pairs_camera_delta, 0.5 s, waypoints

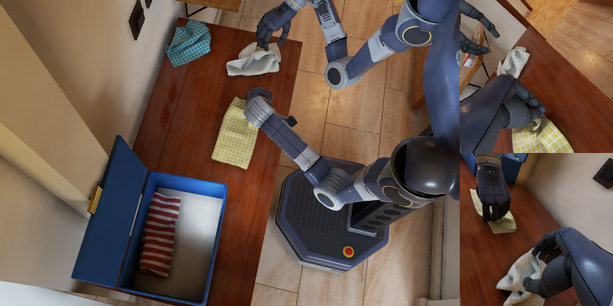R 144 -362 1352, -9 58 81, -87 34 -34, 40, tips 15 19 125, 21 74 125, 4 74 125, -12 75 121, -27 77 109. L 97 -140 1351, -16 33 93, -30 88 -36, 0, tips 14 -47 124, 22 -52 126, 2 -47 126, -12 -47 122, -28 -49 109. Base. Camera 1233, 2 -37 -93

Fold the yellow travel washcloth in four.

R: position x=+0 y=+0 z=+0 grip=-1 thumb thumb_x=+0 thumb_y=+0 thumb_z=+0 middle middle_x=+0 middle_y=+0 middle_z=+0 little little_x=+0 little_y=+0 little_z=+0 | L: position x=-26 y=-14 z=-31 rotation rx=-0.4 ry=-0.5 rz=-6.8 thumb thumb_x=+5 thumb_y=-30 thumb_z=-15 index index_x=-4 index_y=+21 index_z=-10 middle middle_x=+2 middle_y=+9 middle_z=-5 ring ring_x=+0 ring_y=-1 ring_z=+0 little little_x=+0 little_y=+0 little_z=+0 | base forward=+0 left=+0 turn_left=+0.0
